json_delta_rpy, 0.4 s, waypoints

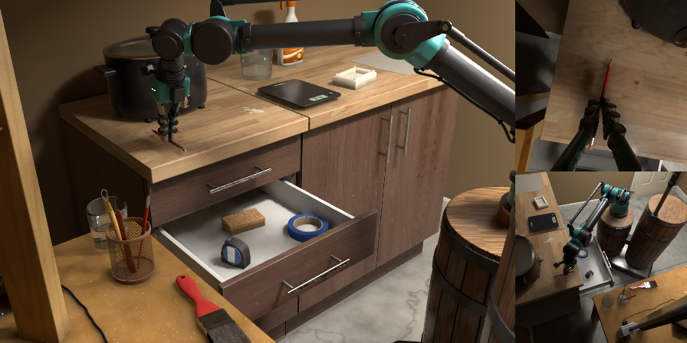R 281 869 910, 17 17 -97, 71 -71 0, 5. Camera -970 494 1441, 89 11 -45, 11 -99 -2

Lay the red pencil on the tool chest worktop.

{"arm": {"position": {"x": -0.3, "y": 0.8, "z": -8.1}, "grip": 0.00}}
